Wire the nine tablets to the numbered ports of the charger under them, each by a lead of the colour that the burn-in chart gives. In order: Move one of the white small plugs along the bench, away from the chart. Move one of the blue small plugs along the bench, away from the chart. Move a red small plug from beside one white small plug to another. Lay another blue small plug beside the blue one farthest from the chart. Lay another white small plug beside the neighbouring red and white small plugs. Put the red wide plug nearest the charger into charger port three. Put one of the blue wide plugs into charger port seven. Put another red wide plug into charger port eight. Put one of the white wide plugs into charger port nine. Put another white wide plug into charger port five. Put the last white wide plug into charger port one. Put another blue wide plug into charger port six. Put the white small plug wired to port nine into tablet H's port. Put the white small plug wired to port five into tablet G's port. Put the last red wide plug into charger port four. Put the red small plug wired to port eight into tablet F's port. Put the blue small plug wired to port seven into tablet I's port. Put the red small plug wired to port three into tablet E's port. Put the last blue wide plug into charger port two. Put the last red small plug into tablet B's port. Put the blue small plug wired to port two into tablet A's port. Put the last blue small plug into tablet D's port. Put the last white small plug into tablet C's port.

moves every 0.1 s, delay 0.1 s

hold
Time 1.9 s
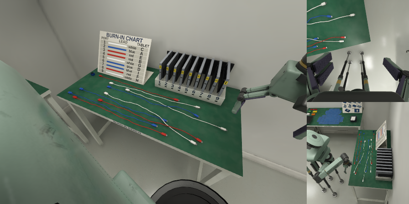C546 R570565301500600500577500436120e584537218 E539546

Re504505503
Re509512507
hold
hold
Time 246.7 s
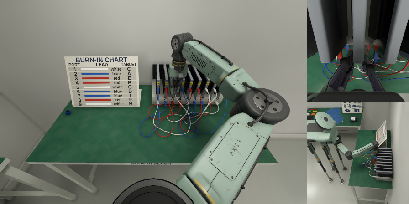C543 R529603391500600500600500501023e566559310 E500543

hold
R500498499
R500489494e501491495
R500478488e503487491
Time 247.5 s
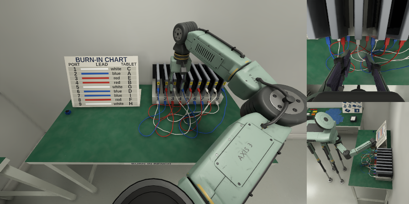C543 R528589382500600501600500500040e568551303 E500543

R500467466e507483477
R500471469e506484479
R500475473e504487482
R500481478
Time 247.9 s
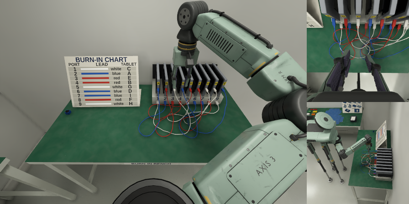C543 R528575367500600501600500501040e572544293 E500543

R499485483
R499489488
R500494493
hold
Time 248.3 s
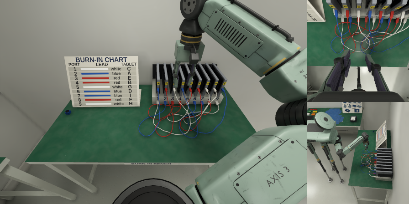C543 R528568359500600501600500501040e573541288 E500543

R500500500
hold
hold
hold
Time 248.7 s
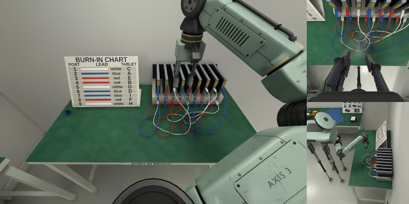C543 R528567358500600501600500500040e573541288 E500543

hold
hold
hold
hold
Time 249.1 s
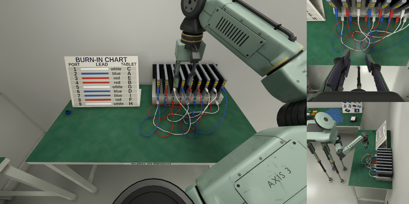C543 R528567358500600501600500500040e573541288 E500543

hold
hold
hold
hold
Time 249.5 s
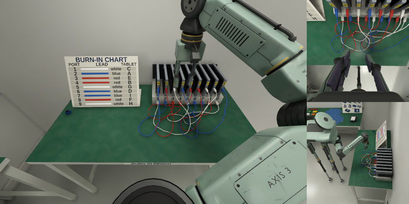C543 R528567358500600501600500500040e573541288 E500543

done
